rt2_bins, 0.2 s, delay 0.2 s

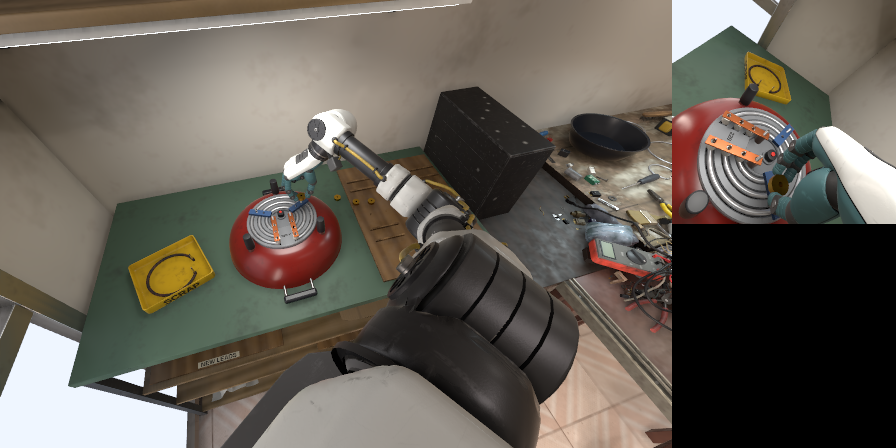R 464 -435 175, 0 0 -100, 71 71 0, 17, tips 15 31 124, 24 63 125, 6 64 125, -10 42 56, -22 42 51. Base. Head -51 51. Camera 39 -65 732, 40 -49 -78, -78 -63 0

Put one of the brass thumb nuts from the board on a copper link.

0 135 145 128 128 128 157 249 128 128 128 128 128 128 128 128 128 128 128 128 128 128 128 128 128 128 128 128
